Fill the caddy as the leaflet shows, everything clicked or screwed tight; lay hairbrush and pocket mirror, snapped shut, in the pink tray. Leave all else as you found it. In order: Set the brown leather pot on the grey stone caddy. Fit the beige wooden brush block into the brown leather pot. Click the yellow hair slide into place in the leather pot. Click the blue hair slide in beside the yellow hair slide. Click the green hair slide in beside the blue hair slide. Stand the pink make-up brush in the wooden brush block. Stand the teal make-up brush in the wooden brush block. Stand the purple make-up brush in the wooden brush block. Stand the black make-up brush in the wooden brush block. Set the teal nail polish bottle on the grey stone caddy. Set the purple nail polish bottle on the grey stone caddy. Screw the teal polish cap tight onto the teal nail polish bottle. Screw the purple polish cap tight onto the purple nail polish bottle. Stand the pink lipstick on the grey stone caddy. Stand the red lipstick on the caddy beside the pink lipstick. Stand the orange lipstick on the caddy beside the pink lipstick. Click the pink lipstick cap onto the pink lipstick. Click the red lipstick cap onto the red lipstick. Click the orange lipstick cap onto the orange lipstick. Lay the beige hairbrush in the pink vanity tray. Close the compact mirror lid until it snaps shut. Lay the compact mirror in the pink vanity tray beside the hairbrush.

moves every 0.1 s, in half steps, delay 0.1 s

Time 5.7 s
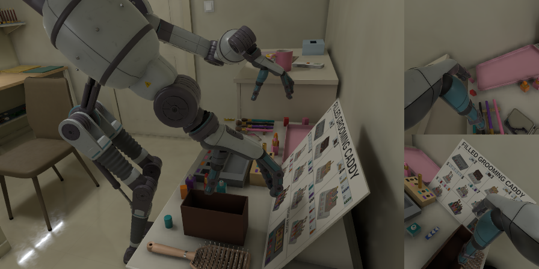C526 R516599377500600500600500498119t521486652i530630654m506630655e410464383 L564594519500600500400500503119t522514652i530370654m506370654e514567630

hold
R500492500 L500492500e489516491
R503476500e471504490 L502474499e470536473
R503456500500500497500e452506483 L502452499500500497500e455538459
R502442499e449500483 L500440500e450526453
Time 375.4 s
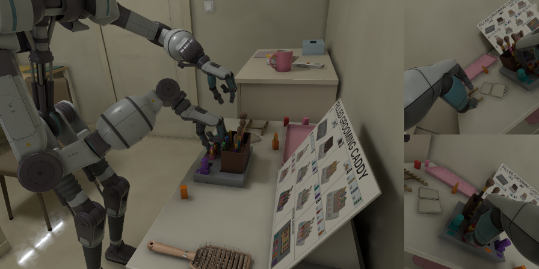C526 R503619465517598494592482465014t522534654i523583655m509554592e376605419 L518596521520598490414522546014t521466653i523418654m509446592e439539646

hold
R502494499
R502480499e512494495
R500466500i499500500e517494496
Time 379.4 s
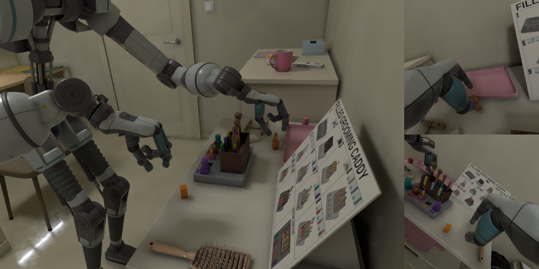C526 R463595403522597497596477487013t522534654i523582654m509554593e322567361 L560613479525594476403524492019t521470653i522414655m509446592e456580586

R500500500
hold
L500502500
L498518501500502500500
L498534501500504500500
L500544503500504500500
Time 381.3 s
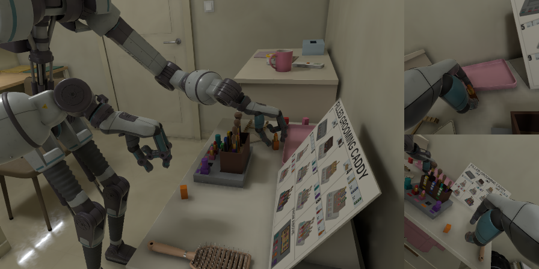C526 R463595403522597497597477487013t522534654i523582654m509554593e322567361 L560624479525594475403524495015t521467653i523417655m509446592e453583586

Lt500497500i500504500
Li500504500
Lt500497500i500504500
Li500504500
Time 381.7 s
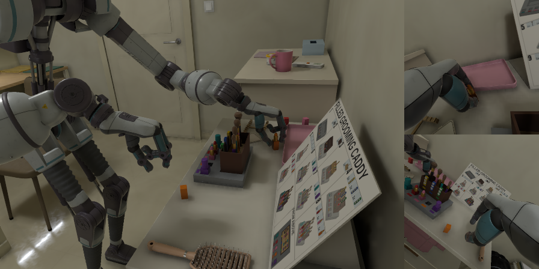C526 R463595403522597497597477487013t522534654i523582654m509554593e322567361 L560624479525594475403524495010t521464653i523421655m509446592e453583586

Lt500497500i501504500
Lt500501500i500501500
Lt500496499i500504499m500500499
Lt501492498i501508497m500500496
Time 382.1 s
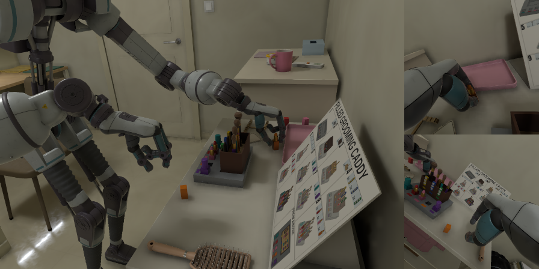C526 R463595403522597497597477487013t522534654i523582654m509554593e322567361 L560624479525594475403524495008t521463653i524424655m509446592e453583586

Lt501489498i502510497
Lm500500496
Lt501489497m500500496
Li501510497m500500496
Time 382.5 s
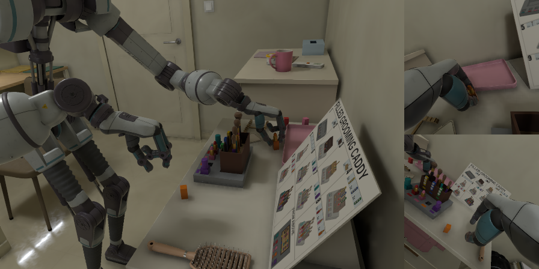C526 R463595403522597497597477487013t522534654i523582654m509554593e322567361 L560624479525594475403524495005t521461653i524425654m509446588e453583586

Lm500500496
hold
Lm500500496
L500490500
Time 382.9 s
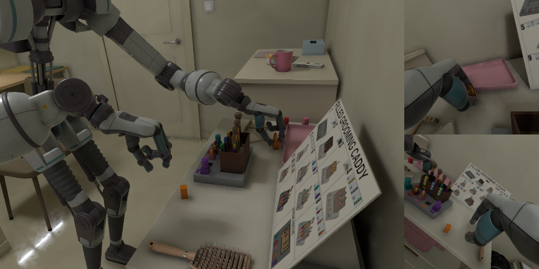C526 R463595403522597497597477487013t522534654i523582654m509554593e322567361 L560624479525594475403524495005t521461653i524425654m509446583e453583586

L498470501
L490448501500502500500t502490497m500499498
L472434500
L446428501501504502500e500486531
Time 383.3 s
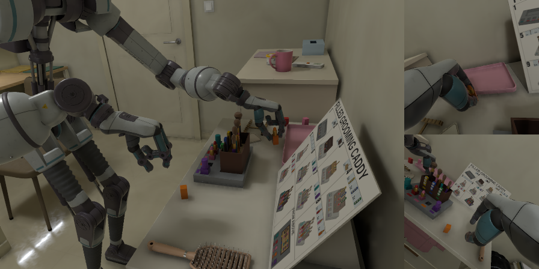C526 R464595403522597497596477487013t522534654i523582654m509554593e322567361 L558617479525594475403524495005t521461653i524425654m509445579e454582588

L423432505501506502500e492488541
L409436504501506502500e484490543
L402442502500506503500e481496537
L400444496500508503500e483496530
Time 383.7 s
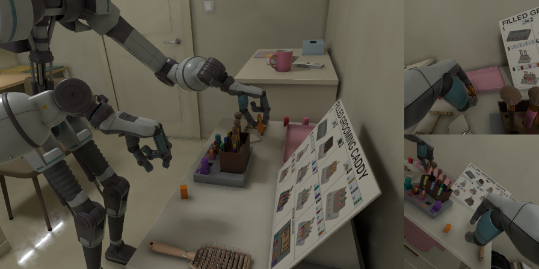C526 R463595403522597497596477487013t522534654i523582654m509554593e322567361 L542603480524594475403524498006t521461652i524426654m509444579e452580595

L394456490501508504500e485502523
L394460480500510503500e486504512
L395468471500510503500e487510500
L394480464501512504500
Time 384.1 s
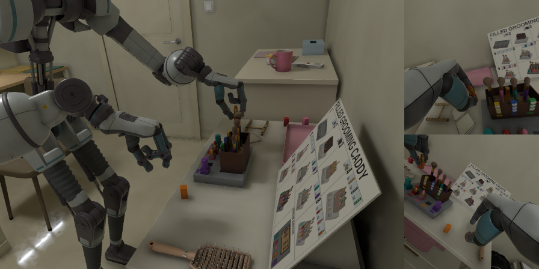C526 R463595403522597497597477487013t522534654i523582654m509554593e322567361 L521593477521594473403523504006t521461652i524426654m509444579e449580600

L394490456501512504500
L397498446501514504500
L403504438501514504500e491526458
L428514427501516504500t503489498i501509498e500522450
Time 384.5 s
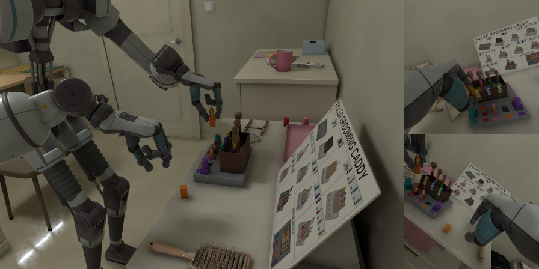C526 R463595403522597496597477487013t522534654i523582654m509554593e322567361 L497592466517594471403521514006t521461652i524426654m509444579e445586594

L466526416500518503500e509518443
L502540419500516503500e512514446
L525552437500512503500e510508460
L529560457e500506479
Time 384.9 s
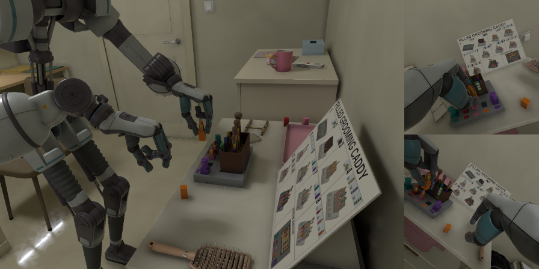C526 R463595403522597496597477487013t522534654i523582654m509554593e322567361 L493597452512595470405520523005t522461653i524425655m509445579e446589585

L520566478498504501500e490508495
L511560491e484508503
L503552497e482508507
L502536499
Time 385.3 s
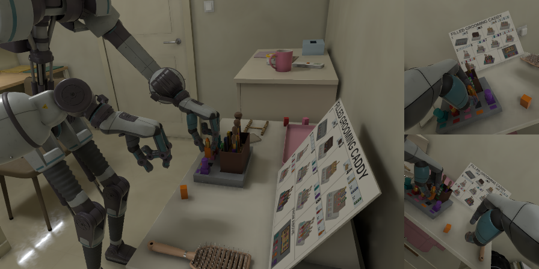C526 R463595403522597496597477487013t522534654i523582654m509554593e322567361 L497610447511595470405519526005t522461653i524425655m509445579e445590582

L501520502
L501508502
hold
hold
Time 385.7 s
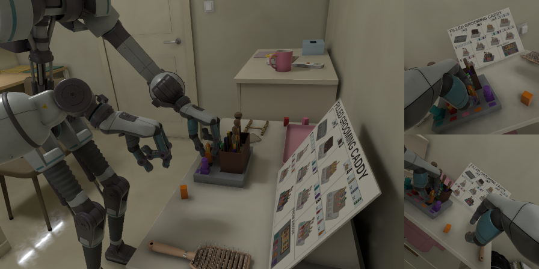C526 R463595403522597497597477487013t522534654i523582654m509554593e322567361 L497614447511595470405519526005t522461653i524425655m509445579e443591583

L500506500
L500514500502502499500
L498514501
L500508503
L501506502
